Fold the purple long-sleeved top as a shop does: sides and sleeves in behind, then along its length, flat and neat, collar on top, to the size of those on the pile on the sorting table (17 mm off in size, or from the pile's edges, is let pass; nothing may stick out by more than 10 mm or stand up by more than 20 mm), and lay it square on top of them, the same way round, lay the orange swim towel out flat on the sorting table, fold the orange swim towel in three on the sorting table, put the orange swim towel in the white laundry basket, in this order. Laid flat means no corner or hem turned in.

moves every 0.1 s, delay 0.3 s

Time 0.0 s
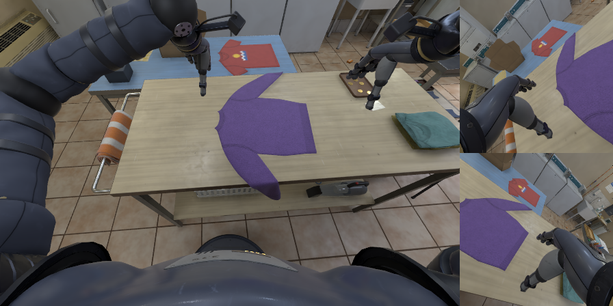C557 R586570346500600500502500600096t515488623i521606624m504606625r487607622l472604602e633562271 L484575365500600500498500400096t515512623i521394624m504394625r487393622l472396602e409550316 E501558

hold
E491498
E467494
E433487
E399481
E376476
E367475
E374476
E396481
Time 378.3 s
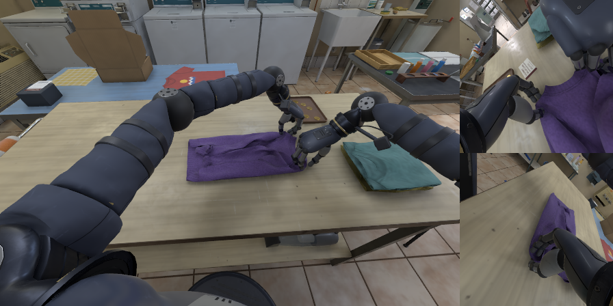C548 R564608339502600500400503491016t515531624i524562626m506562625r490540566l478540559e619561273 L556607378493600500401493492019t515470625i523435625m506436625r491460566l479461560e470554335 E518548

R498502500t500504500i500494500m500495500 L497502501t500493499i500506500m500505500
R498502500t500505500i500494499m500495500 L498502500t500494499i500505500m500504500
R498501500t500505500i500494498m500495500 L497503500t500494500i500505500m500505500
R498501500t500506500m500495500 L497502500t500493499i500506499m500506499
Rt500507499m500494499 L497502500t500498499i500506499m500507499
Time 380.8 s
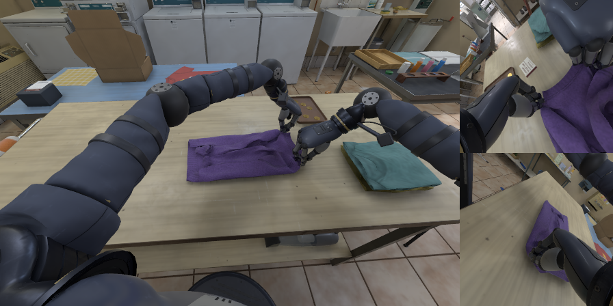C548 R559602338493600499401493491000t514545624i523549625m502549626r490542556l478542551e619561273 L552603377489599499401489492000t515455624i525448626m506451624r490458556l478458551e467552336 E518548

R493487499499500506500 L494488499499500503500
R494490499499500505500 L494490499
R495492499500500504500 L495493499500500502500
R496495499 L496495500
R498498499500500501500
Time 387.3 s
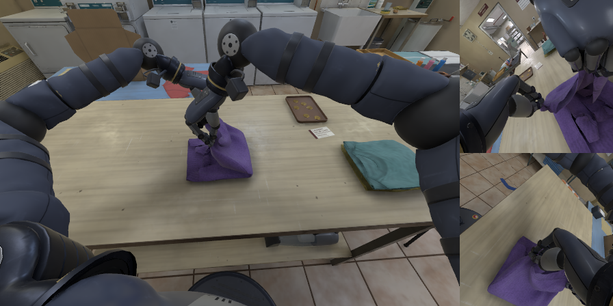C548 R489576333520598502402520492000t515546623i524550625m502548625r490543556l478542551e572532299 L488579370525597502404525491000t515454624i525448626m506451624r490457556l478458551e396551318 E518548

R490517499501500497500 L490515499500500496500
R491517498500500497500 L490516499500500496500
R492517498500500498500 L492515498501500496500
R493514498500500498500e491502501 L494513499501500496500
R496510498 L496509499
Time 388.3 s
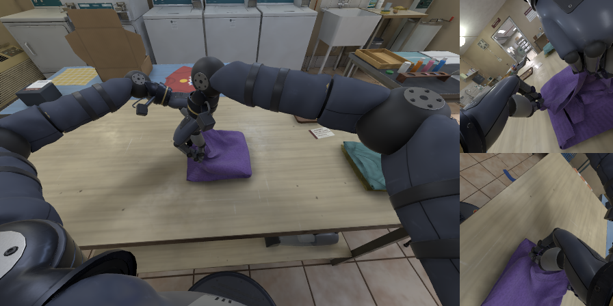C548 R481590332528596502404528492000t515546623i524550625m502548625r490543556l478542551e561537301 L480591369537593504408538492000t515454624i525448626m506451624r490457556l478458551e388558309 E518548

hold
R500502499500500499500 L500502500500500499500
R499504498 L499505499500500498500
R498507498501500498500 L497507499500500497500
R498510497501500497500 L497509500500500496500
R499511496 L497510500500501496500
R499510496500500498500 L497510500501501496500
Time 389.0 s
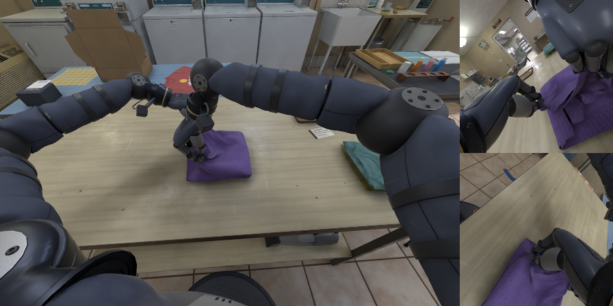C548 R481591332528596502404528492000t515546623i524550625m502548625r490543556l478542551e560537301 L480592369538592503408538492000t515454624i525448626m506451624r490457556l478458551e387559309 E518548

R499510497500500498500e496510502 L498510500501500496500
R498511497500500498500e496513502 L498510499500500496500
R498511496500500498500e497509501 L498510499500500497500
R499510496500500497500e497505500 L499509499500500497500
R500508497e496505501 L499507499500500497500
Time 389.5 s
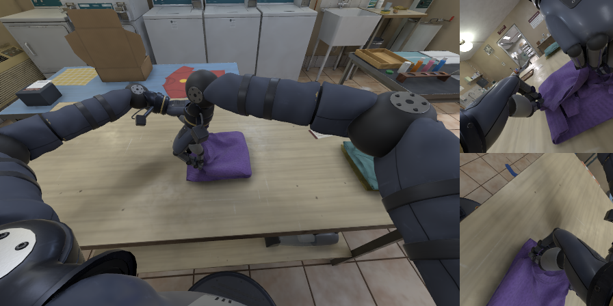C548 R480597330532595503406533492000t515546623i524550625m502548625r490543556l478542551e559539301 L479598369545589504411545493000t515454624i525448626m506451624r490457556l478458551e386562307 E518548

R500506498e499507501 L499506499
Re499505501 L500504500500500499500
hold
R500500500
hold
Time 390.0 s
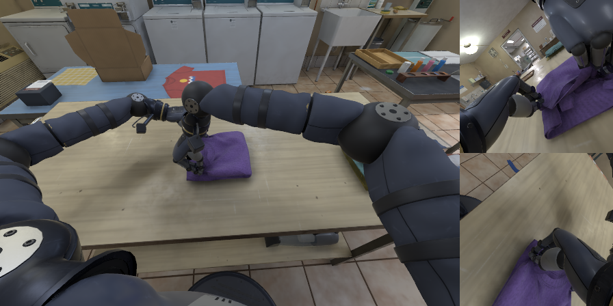C548 R479601329536593503407536492000t515546623i524550625m502548625r490543556l478542551e557543302 L478602369550587504414550493000t515454624i525448626m506451624r490457556l478458551e386564306 E518548

hold
R500502499 L500501499
R499504499 L499502499
L499502500
hold
hold
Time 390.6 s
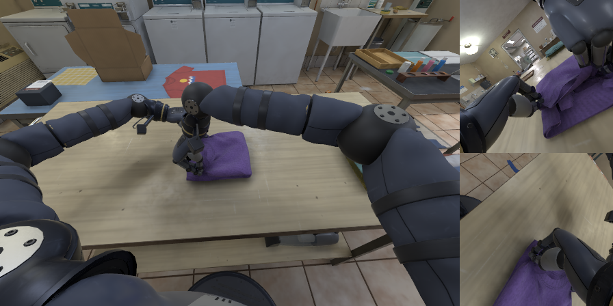C548 R479602328536593503407536492000t515546623i524550625m502548625r490543556l478542551e557544302 L478602369550586504414550493000t515454624i525448626m506452624r490457556l478458551e386564306 E518548

hold
R499500500t502515493i497491496m503492495r500500501l500500501 L499500499t502484493i497510496m500506497r500500501l500500501
R498500500t501502498i499501499m504502498r500499504l501498502 L498500499t501497497i498501498m500497499r500501502l500500503
R497500500500500499500t500487501i501511500m504513500r500498508l500499504 L497500500t500512501i500491500m501486501r500501505l501502506
R497500499t498481502i500513501m502516500r500499505l500498505 L497500500t500518501i499486501m500484501r500502505l501502507
R497500499t496478502i501511500m501516500 L497500500t500520502i499488500
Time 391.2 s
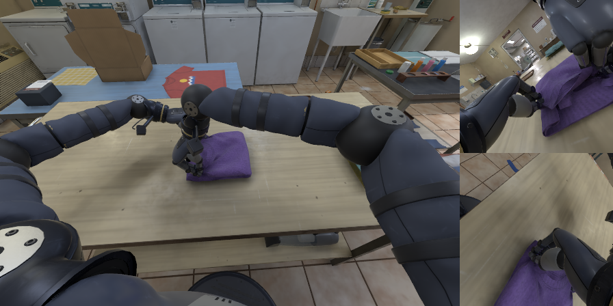C548 R479603328536593503407536492000t516546623i524551626m503549625r490543556l478542551e557544302 L477603369550586504414550493000t515454624i525448626m506451624r490457556l478458551e386564306 E518548

R498500500t498489501i499506500m500508501r500500502l500500502 L497500499t500510500i499494499r500500502l500501503
R498499500t500497500m500502500l501500502 L498500499t500503500i500499499r500500502
R497499500m500499500r500500502 L498499499r500500502
R495498499t500502500r500500502l501500502 L495498499r500500502
R494497499t500501500 L493497499r500500502
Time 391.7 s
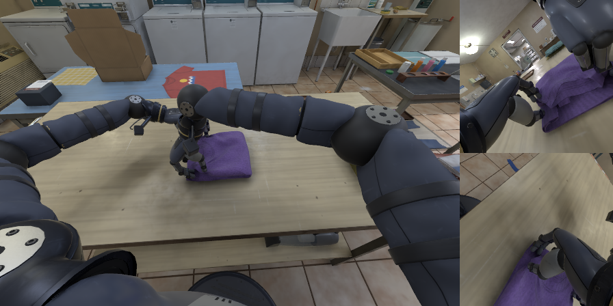C548 R477603328536593503407537492025t514526624i524565626m506567625r490541563l478540557e555544302 L476603369550586504414550493024t515473624i523434625m506435625r490459562l478461559e385564305 E518548

R493496499r500499501l500500501 L492496500
R494496499 L492495500r500501501
R496494499 L494493499r500501501
R498491500 L496491499
R499489500 L497490499
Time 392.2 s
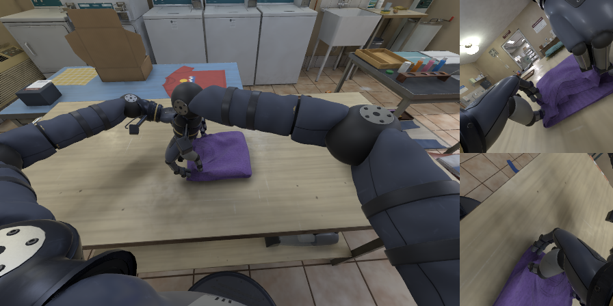C548 R474601328536593503407537492023t515528624i524565626m506566625r490540566l479539559e552544302 L473601368550586504414550493023t515473624i524434625m506435625r490459565l478461559e384563304 E518548

R499490500 L497490500
R499494500 L498494500
hold
hold
hold
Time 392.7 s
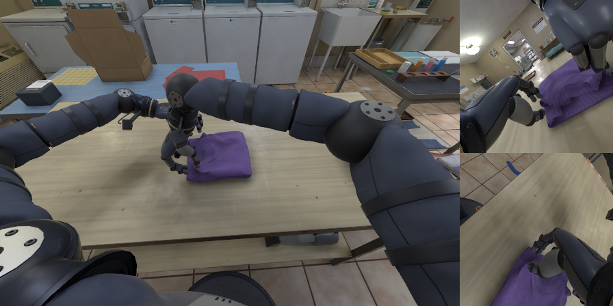C548 R473597328536593503407536492023t515528624i524565626m506566625r490540566l478539559e551542302 L471597368550586504414550493023t515473624i524434625m506435625r490460566l478461559e383562302 E518548

R504490500500500504500 L497492498500500504500
R507481500500500509500 L493484495500500508500e496486497
R512477501500502512500 L491479492499499512500
R516478502499505513500 L491479490498497514500
R519482504500510510500 L490484491497492512500
R519487505501514507500e533494495 L491489492497488509500
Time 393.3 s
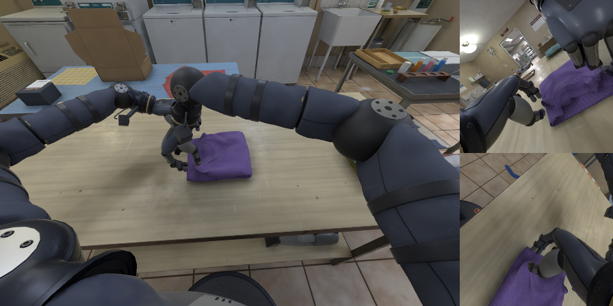C548 R474593328531595503405531492023t515528624i524565626m506566625r490540566l478539559e556541301 L469594367545589504411545493023t515473624i524434625m506434625r490460566l478461559e382559301 E518548

R520491506501516506500e531492494 L491491491497486507500
R523492507501516506500 L492492491497485507500
R525493507501516506500 L493493492497485507500
R526494507501516506500 L494494492496485507500
R526496508501516505500 L494495492496485507500
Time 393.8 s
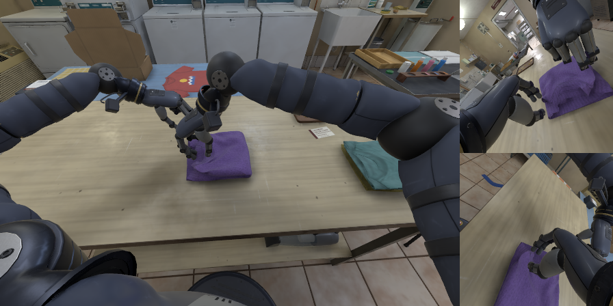C548 R483584330514599500402514511023t515528624i524565626m506566625r490540566l478539559e573540300 L463586363526596504407527476023t515473624i524434625m506434625r490460566l478461559e378553296 E518548

R526497508501516505500 L495495492496485507500
R526498507501517505500 L495496491497485507500
R527499507501517504500e526494486 L496497492497485508500
R526499507500517502500 L498498492496485508500
R526499507500517500500 L499499491497485507500
